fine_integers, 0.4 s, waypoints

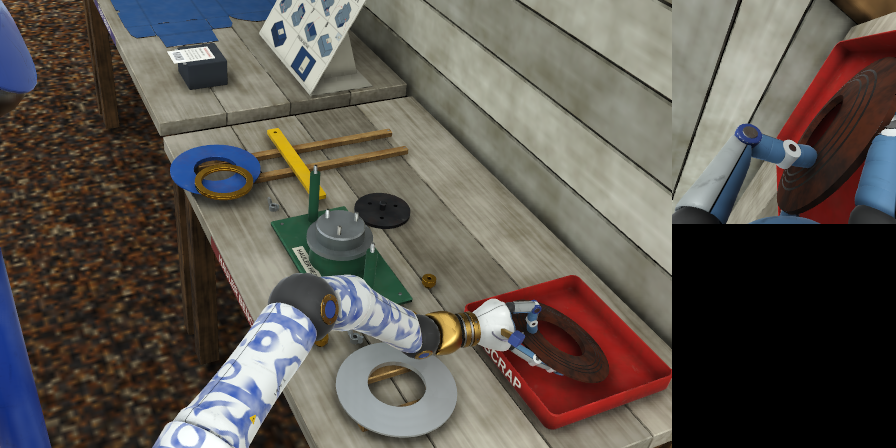R 803 260 110, 99 -13 -2, -2 0 -100, 125, tips 0 24 109, 73 58 141, -73 59 140. Base. Camera 5 -497 1063, 35 72 -61, 92 -39 6
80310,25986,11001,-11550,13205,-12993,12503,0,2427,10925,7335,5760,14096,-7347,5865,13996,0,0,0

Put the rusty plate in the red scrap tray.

80309,25931,8482,-12410,14174,-12249,10141,0,3349,8478,6846,3510,14897,-6917,3565,14799,-5,3,2
